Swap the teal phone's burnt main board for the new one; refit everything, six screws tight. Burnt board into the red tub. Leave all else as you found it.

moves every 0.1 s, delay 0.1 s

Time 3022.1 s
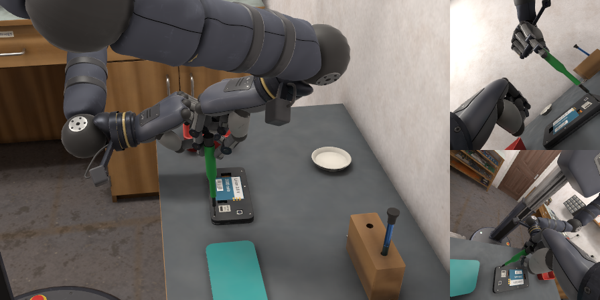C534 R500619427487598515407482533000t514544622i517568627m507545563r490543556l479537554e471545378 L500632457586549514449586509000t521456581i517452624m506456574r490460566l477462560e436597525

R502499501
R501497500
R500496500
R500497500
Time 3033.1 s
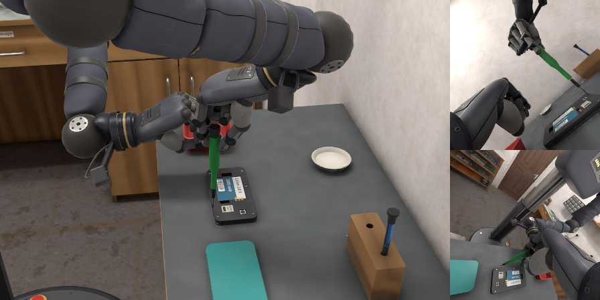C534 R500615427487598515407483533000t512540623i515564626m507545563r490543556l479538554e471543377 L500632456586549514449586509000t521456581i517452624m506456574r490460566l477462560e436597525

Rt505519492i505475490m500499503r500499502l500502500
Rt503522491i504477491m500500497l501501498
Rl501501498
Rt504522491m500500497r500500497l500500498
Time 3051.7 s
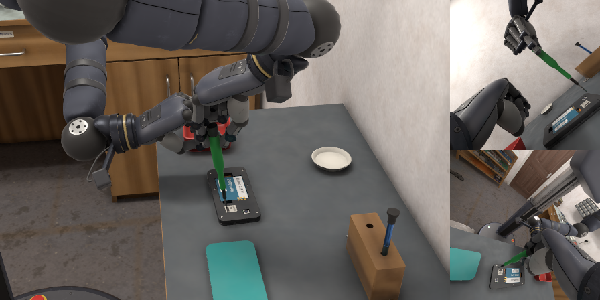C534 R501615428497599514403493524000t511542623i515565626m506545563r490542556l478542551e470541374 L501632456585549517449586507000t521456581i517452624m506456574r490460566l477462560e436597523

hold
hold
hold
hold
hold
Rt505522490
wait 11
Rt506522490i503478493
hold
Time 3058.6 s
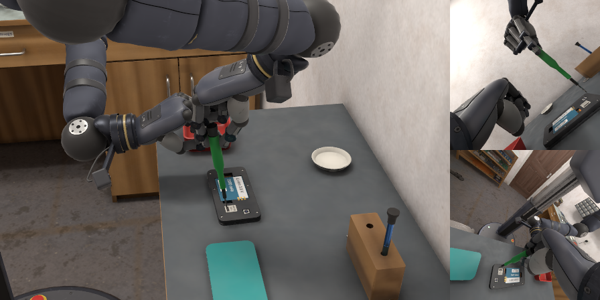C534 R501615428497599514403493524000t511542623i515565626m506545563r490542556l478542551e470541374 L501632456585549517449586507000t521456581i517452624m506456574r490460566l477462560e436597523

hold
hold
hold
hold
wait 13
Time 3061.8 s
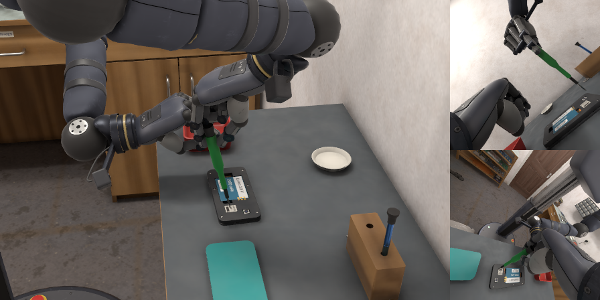C534 R501615428497599514403493524000t513545621i516569627m506545563r490543556l479538554e470541374 L501632456585549517449586507000t521456581i517452624m506456574r490460566l477462560e436597523

R500498500
R500488500t503514493i501486497 L500496500
R501478499e502485495 L500493500
R506473497e502485496 L500491500
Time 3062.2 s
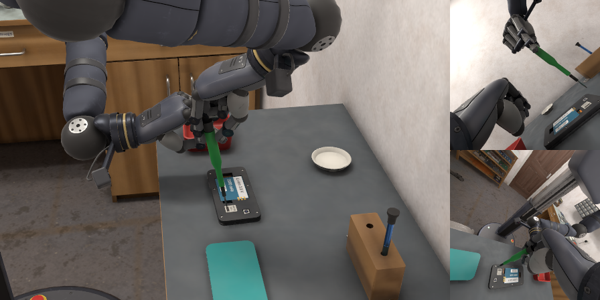C534 R501612428497599514403493524000t513547620i516571628m506545563r490543556l479538554e470540374 L501631456585549517449586507000t521456581i517452624m506456574r490460566l477462560e436597523

R512474494e503487499 L501490498500501499500
R519478490 L503490495500504499500
R524481487 L504491492500506500500
R528483485500501500500 L504491491500506500500
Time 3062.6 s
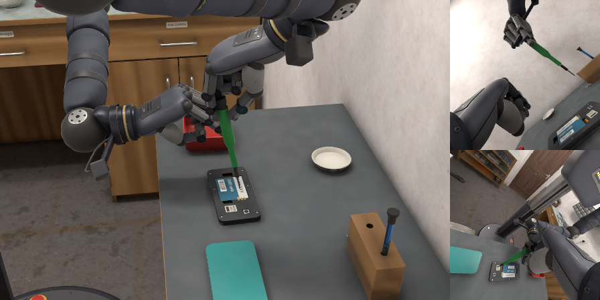C534 R507601424497599514403493524000t513547620i516571627m506545563r490543556l479538554e472534373 L501627455586549514450586509000t521456581i517452624m506456574r490460566l477462560e437596525

R528485486500503500500 L504491491500506500500
R525488487500509500500 L505491491500507500500e511497506
R521491489500515500500 L504490491500507500500e512496507
R517495491501518500500 L504491491500507500500
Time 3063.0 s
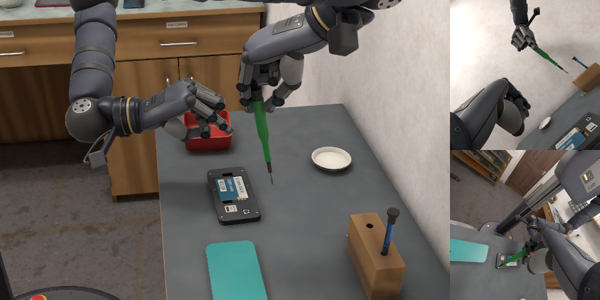C534 R519595417498599515407493536000t513547620i516571627m506545563r490543556l479538554e475532377 L504623450587549504451586515000t521456581i517452624m506456574r490460566l477462560e442595528

R514497493501518499500 L505491491500507500500
R511499494501518499500 L505491490500507500500
R510499496501518500500e495499492 L504491491500506500500
R510499497502518500500e494498491 L502495495500504500500
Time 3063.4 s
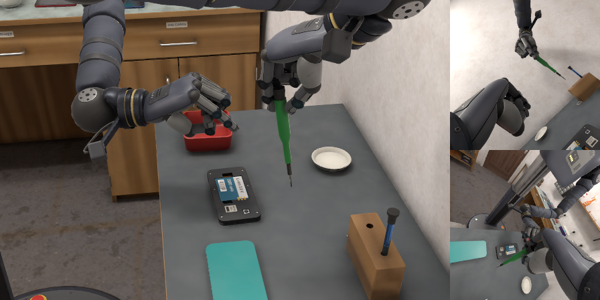C534 R524594415502599517418492557000t513547620i516571627m506545563r490543556l479538554e473532375 L505619446587549497452586519000t521456581i517452624m506456574r490460566l477462560e445594530

R509499496502518500500
R508500497501518500500
R507501497501519500500 L500499500
R507501497501519500500
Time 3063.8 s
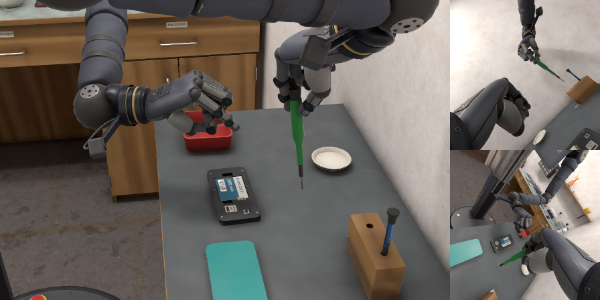C534 R528594414506598517437491577000t513547620i516571627m506545563r490543556l479538554e471532371 L506619445587549495453586520000t521456581i517452624m506456574r490460566l477462560e446594530

R507501497502518500500
R507501498502518499500
R507501498501518499500
R507501498501518500500e490498488
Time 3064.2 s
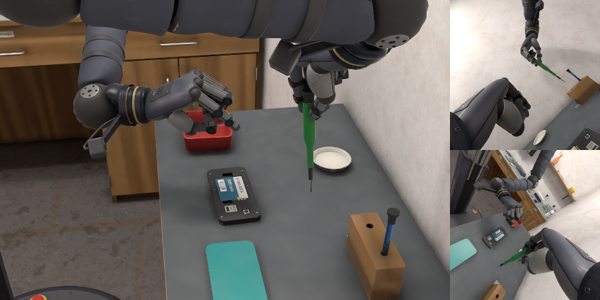C534 R532595412512598517460489591000t513547620i516571627m506545563r490543556l479538554e466534366 L506618445587549495453586520000t521456581i517452624m506456574r490460566l477462560e446594530

R506501498502518500500
R507501498502518500500
R507501498501518500500
R507501498501518500500
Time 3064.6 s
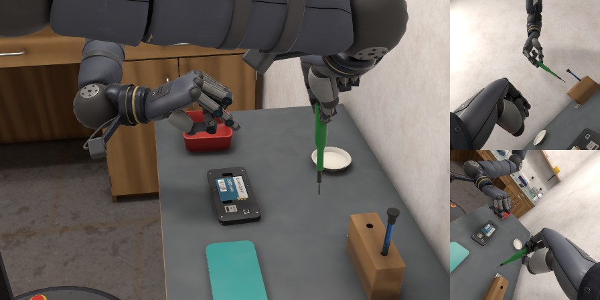C534 R535595411515598515486487598000t513547620i516571627m506545563r490543556l479538554e461534361 L506618445587549495453586520000t521456581i517452624m506456574r490460566l477462560e446594530

R507501498501518499500
R507501498501518499500
R506501498502519500500e492494491
R506501498502519500500e493494492
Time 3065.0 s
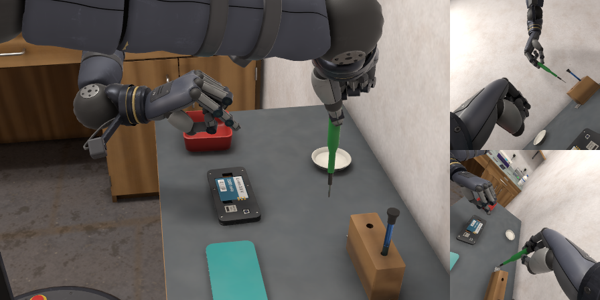C534 R538596410519597512513486598000t513547620i516571627m506545563r490543556l479538554e457534357 L506618445587549495453586520000t521456581i517452624m506456574r490460566l477462560e446594530

R507501498501518500500
R507501498501518500500
R508501498501518500500
R507501498501518500500
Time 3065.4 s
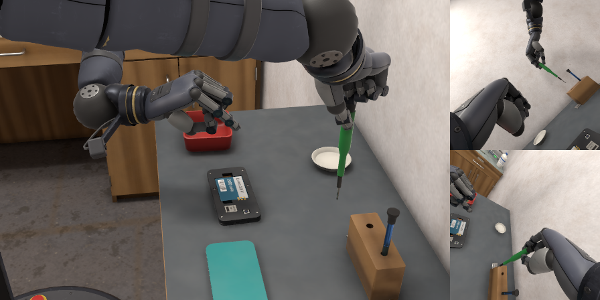C534 R541596409522597508539484591000t513547620i516571627m506545563r490543556l479538554e454532354 L506618445587549495453586520000t521456581i517452624m506456574r490460566l477462560e446593530

R507501498501518500500
R507501498501518499500
R507501499501518500500e505480501
R507501499501518500500
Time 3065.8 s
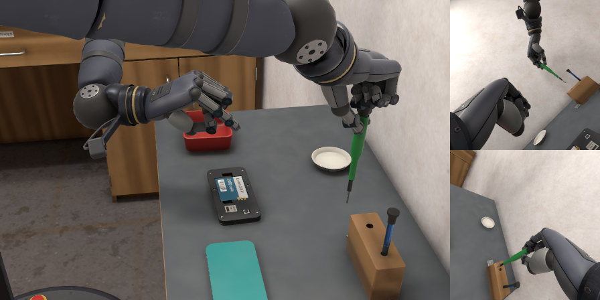C534 R545597408523597503564482574000t513547620i516571627m506545563r490543556l479538554e454525353 L506618445587549495453586520000t521456581i517452624m506456574r490460566l477462560e446594530

R507500499501517500500
R506501499502516500500e505490504 Le500499500
R506501499502516500500
R506502497501518500500
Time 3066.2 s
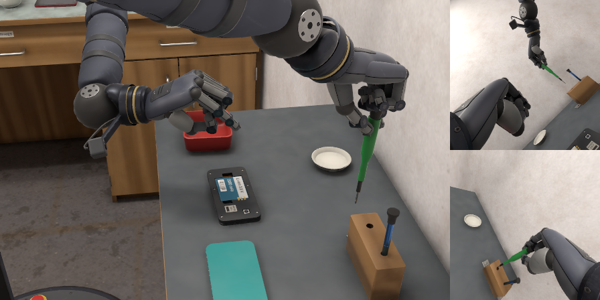C534 R547598408524597500578481559000t513547620i516571627m506545563r490543556l479538554e457519355 L506618445587549495453586520000t521456581i517452624m506456574r490460566l477462560e446594531

R508501497501519500500
R509502497501519500500
R509504498501518500500
R507509499501515499500
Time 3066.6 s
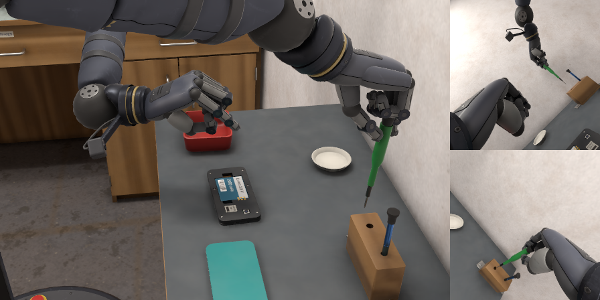C534 R551599406522597495592481533000t513547620i516571627m506545563r490543556l479538554e457529356 L506618445587549495453586520000t521456581i517452624m506456574r490460566l477462560e446594530

R504513500501509499500
R501511500
R500505499500501500500
hold
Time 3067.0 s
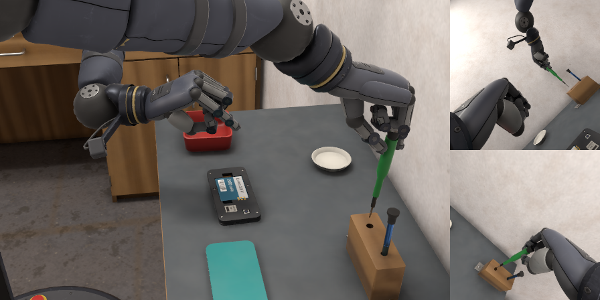C534 R552603406523597494595480525000t513547620i516571627m506545563r490543556l479538554e457534357 L506618445587549495453586520000t521456581i517452624m506456574r490460566l477462560e446594530

hold
R499500501
hold
hold
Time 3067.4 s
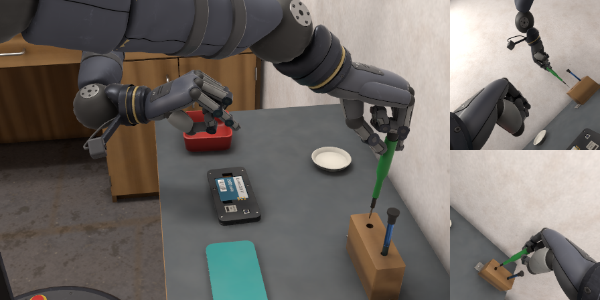C534 R552603406522597493595480524000t513547620i516571627m506545563r490543556l479538554e457534357 L506618445587549495453586520000t521456581i517452624m506456574r490460566l477462560e446594530

hold
hold
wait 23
R501501499
R503502498
